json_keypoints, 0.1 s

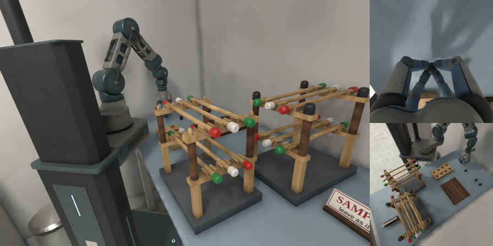R 496 -59 50, 0 0 -100, -18 -98 0, 16, tips 0 -18 156, 20 0 157, 0 17 157, -15 0 157. Base. Camera -566 -477 431, 89 25 -37, 23 -97 -10
{"arm": {"points": [495.3, -59.3, 170.0, 498.9, -41.2, 50.1, 492.4, -76.8, 50.0], "thumb": [0.0, -18.3, 156.0], "index": [19.9, 0.0, 156.6], "middle": [0.0, 17.0, 156.6], "ring": [-15.3, 0.0, 157.0]}, "base": [0.0, 0.0, 0.000]}

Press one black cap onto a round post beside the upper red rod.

{"arm": {"points": [469.7, -98.3, 194.9, 471.6, -87.3, 75.0, 467.7, -108.2, 74.9], "thumb": [0.0, 1.1, 144.6], "index": [-11.7, 0.0, 136.8], "middle": [0.0, -13.8, 136.7], "ring": [16.2, 0.0, 135.4]}, "base": [0.3, 0.0, 0.000]}
